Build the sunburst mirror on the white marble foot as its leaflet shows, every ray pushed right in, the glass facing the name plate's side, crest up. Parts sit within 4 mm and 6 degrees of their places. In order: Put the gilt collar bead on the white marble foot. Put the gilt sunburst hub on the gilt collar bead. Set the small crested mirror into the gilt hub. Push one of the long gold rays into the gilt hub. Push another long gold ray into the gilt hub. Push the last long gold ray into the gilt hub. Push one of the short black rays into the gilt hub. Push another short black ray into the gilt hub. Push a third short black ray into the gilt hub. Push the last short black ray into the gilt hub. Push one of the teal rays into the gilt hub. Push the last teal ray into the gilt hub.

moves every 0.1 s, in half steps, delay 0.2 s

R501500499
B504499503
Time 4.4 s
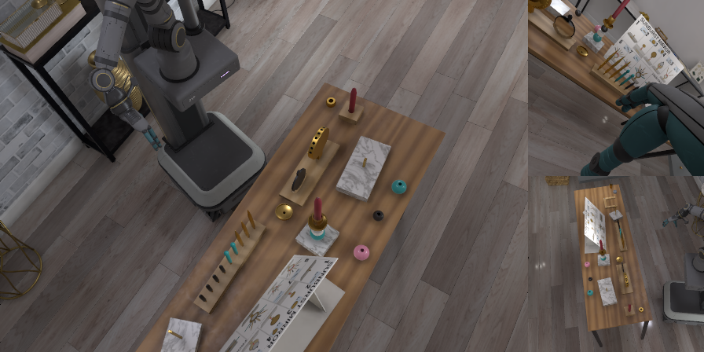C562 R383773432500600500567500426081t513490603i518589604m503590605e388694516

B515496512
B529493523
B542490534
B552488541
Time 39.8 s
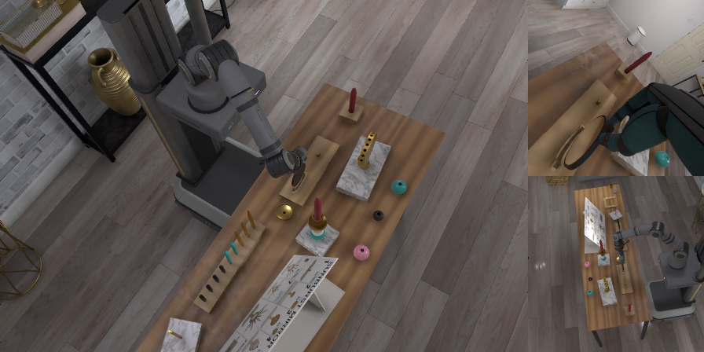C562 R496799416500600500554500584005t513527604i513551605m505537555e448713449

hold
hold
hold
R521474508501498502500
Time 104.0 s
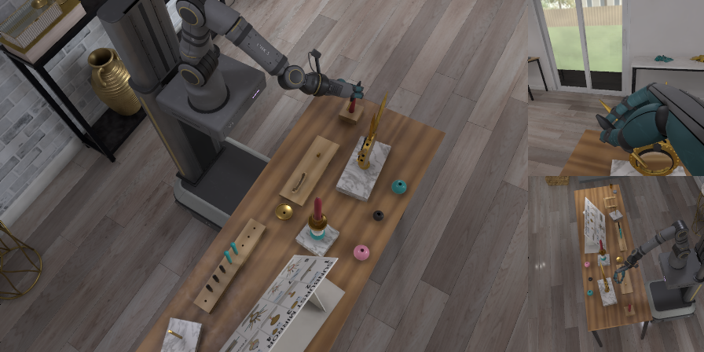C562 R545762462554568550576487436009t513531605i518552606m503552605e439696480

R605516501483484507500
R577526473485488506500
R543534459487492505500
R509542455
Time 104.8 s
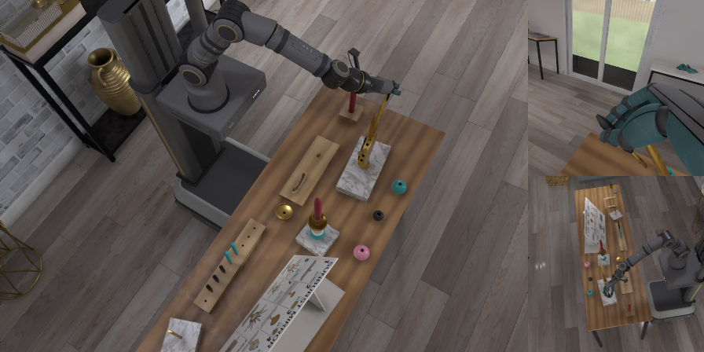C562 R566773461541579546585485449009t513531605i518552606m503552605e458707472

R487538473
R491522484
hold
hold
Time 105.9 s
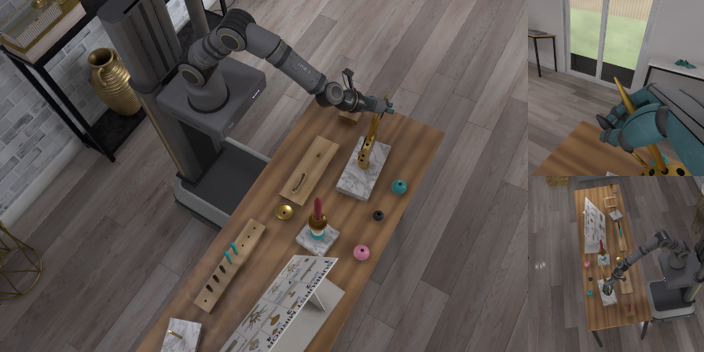C562 R563782455542578546585485449009t513531605i518552606m503552605e459709470

hold
R499502498497498499500
R497506495497496499500
R496508493497496499500
R495506491
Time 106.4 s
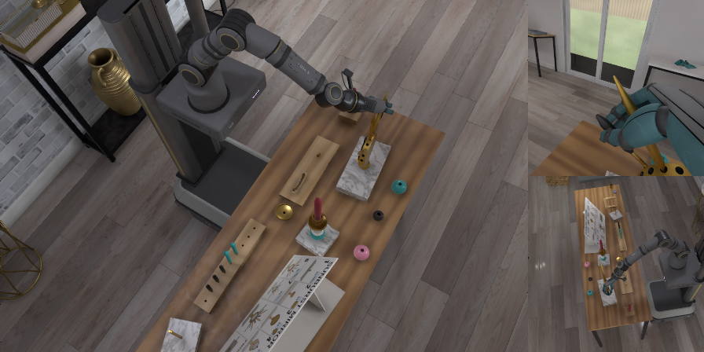C562 R563783455541579546585485449009t513531605i518552606m503552605e459709469

R494506490
R493506488
R492510486
R493512483
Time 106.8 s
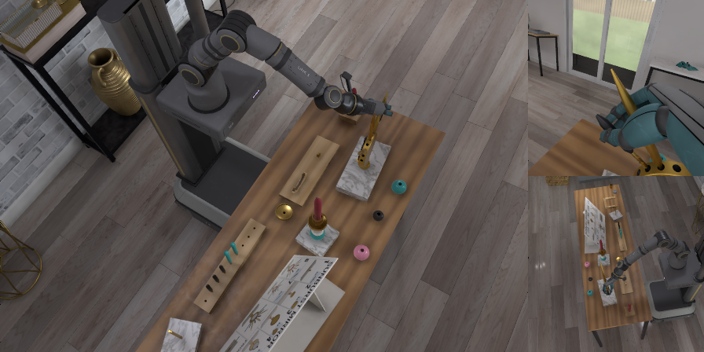C562 R562784453541579546586484451009t513531605i518552606m503552605e460710468

R492514482
R491514480
R492512482
R494510485
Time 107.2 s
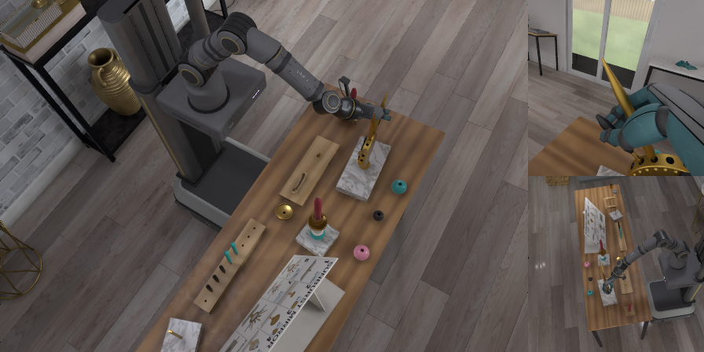C562 R561786450541579546586484451009t513531605i518552606m503552605e460710467

R497504490
hold
hold
hold
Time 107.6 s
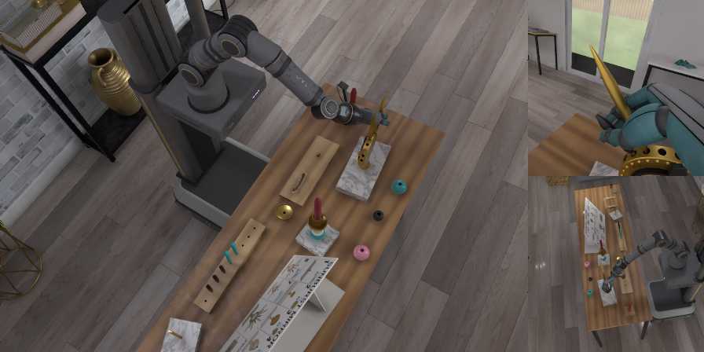C562 R560788448541579546586484451009t513531605i518552606m503552605e460711466

hold
hold
hold
Rt500502499m500498499
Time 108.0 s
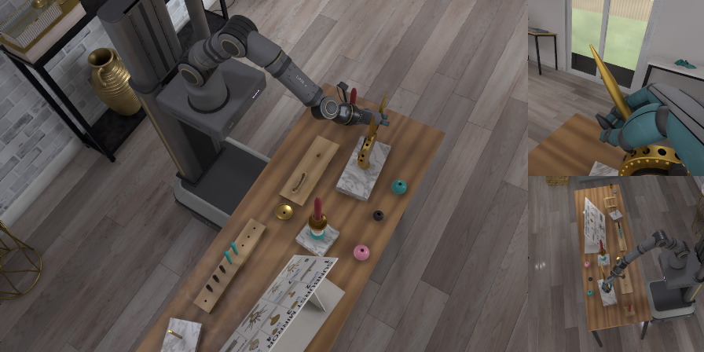C562 R560788448541579546586484451009t513531605i518552606m503552605e460711466

Rt500501500i500499500m500499500
Rt500499500i500501500m500501500
Rt500499500i500502500m500502500
Rt500498500i500503500m500503500
Rt500497500i500503500m500503500
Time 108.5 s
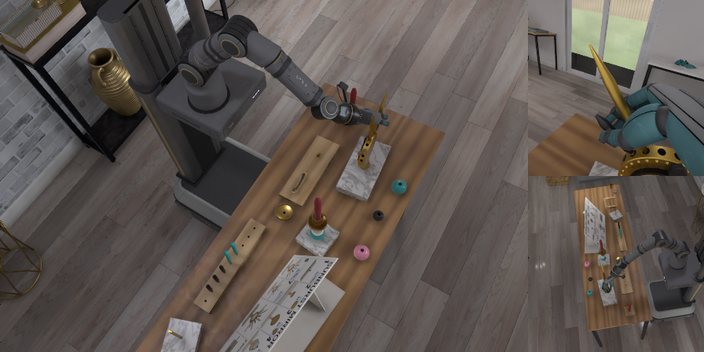C562 R560788448541579546586484451011t513529605i518553606m503553605e460711466

R500492504t500493500i500504500m500504500
R504482511t500494499i501501500m501502500
R510466522t500496499i501499500m502500500
R515452530t500499499
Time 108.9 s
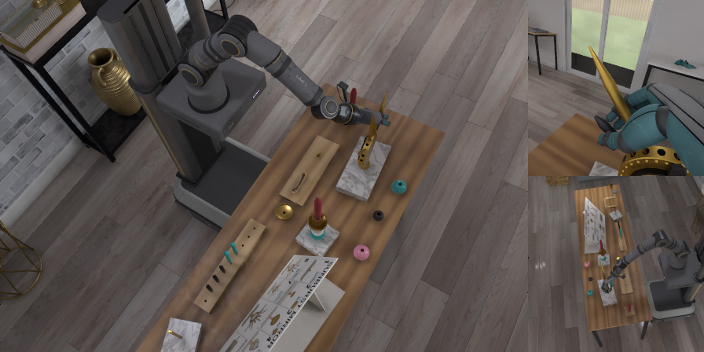C562 R560787449541579546585484451020t513524605i519557606m503556605e460710467

R522434541
R526422548
R528410556i501500499
R525406555502502499500
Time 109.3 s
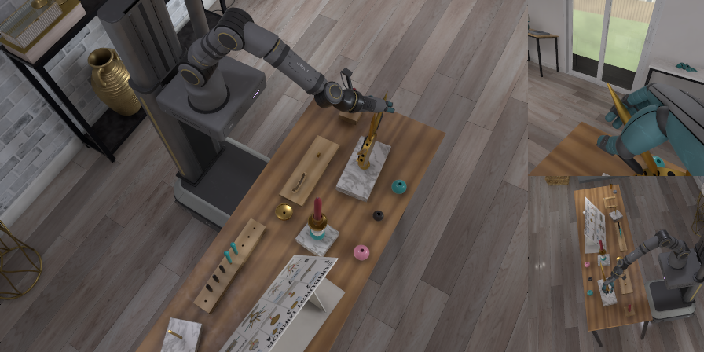C562 R564776456541579546586484451020t513523604i519555606m505556605e458707471

R499416531504508495500
R469432495506514490500
R434456455508518486500
R413478430508518486500
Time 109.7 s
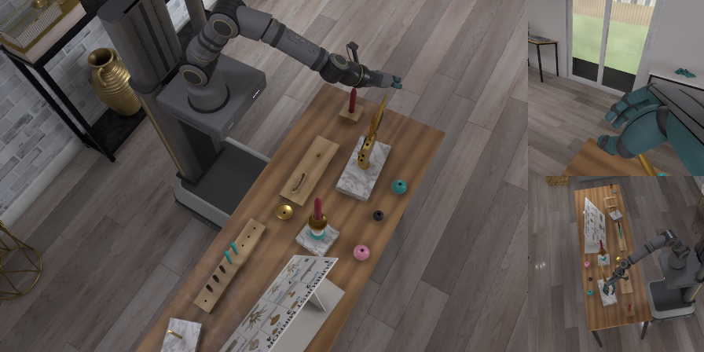C562 R564761462545577545583483447020t513523604i520555605m505556605e452702477

R403496418509516488500
R401506414507516489500
R401514414506514490500
R401518414506514490500
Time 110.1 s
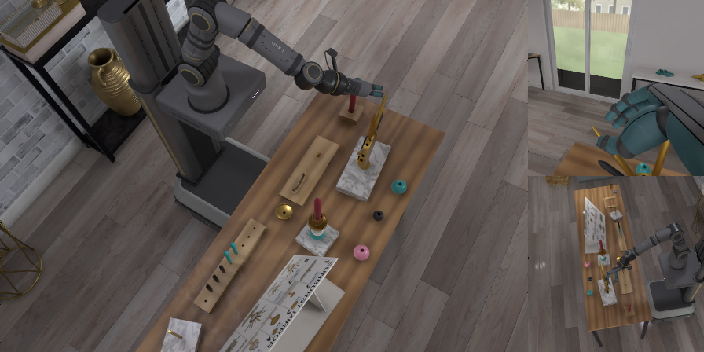C562 R548758448556570543575479437020t513523604i520555605m505556605e440697477

R401522414507516489500
R402524416507516489500
R403524418507516489500
R403526418507516489500
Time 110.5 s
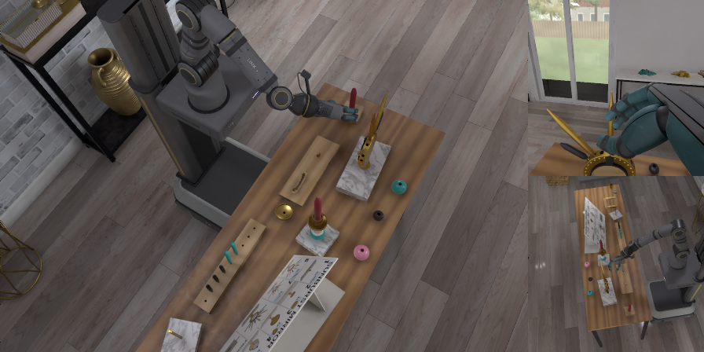C562 R530761433566564539566476429020t513523604i520555605m505556605e434696476

R403530418507518489500
R402532420507518489500
R403534422507518489500
R402536423506518487500
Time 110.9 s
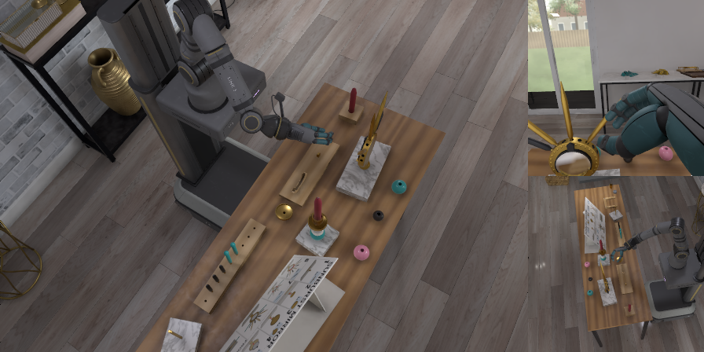C562 R512766418575557534556475421020t513523604i520555605m505556605e433696472

R402538423508520486500
R402538423508520486500
R403540425508522486500
R402542428508522486500
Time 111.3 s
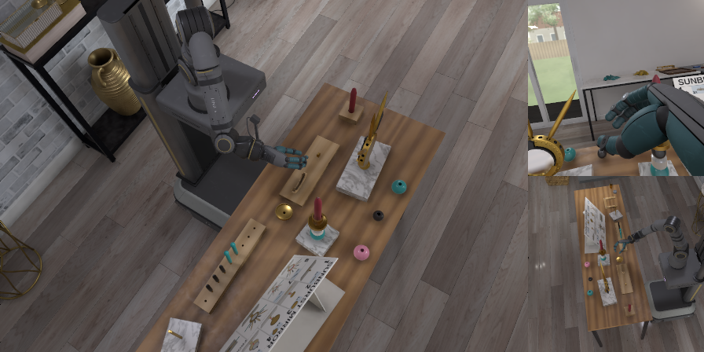C562 R494773403583549527543474414020t513523604i520555605m505556605e435700462

R402542428508524486500
R402542428508524486500
R402542428509524483500
R403544429509524483500
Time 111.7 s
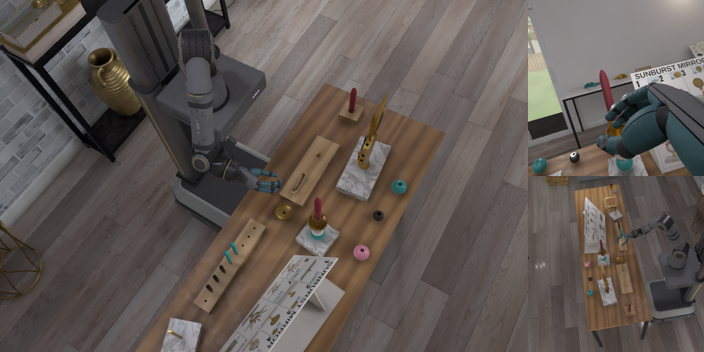C562 R476780389590540516528475407020t513523604i520555605m505556605e434707449

R403544429509526483500e479558436
R403542429507526484500e475560441
R403542429507526484500
R405542428509526483500
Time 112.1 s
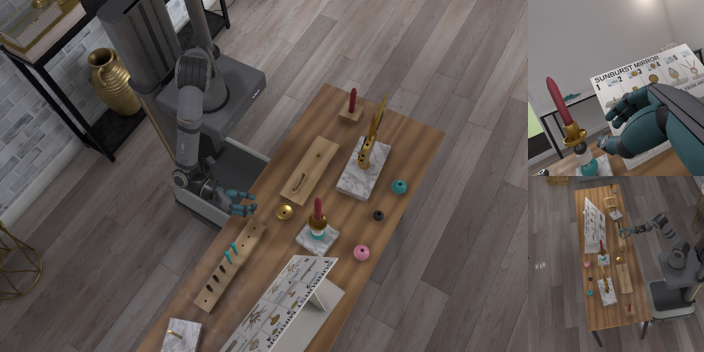C562 R457788376596529504510478403020t513523604i520555605m505556605e430718437

R405542426509528483500
R407540425509528483500
R411540423507528484500
R411540420507528484500
